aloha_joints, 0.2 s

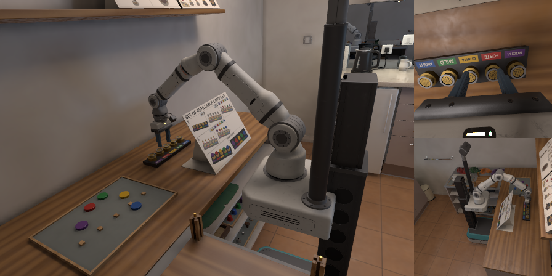R joints 3 42 85 0 51 1, 676 -34 84, 2 0 -100, 7 100 0, 55. Torso joints 484. Base. Camera -134 900 625, 47 -79 -40, -87 -48 -8
[0.053, 0.739, 1.491, -0.004, 0.896, 0.020, 0.50, 0.484, 0.000, 0.000, 0.000]

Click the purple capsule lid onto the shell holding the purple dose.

[-0.040, 0.720, 1.528, 0.001, 0.866, 0.102, 0.50, 0.484, 0.000, 0.000, 0.000]
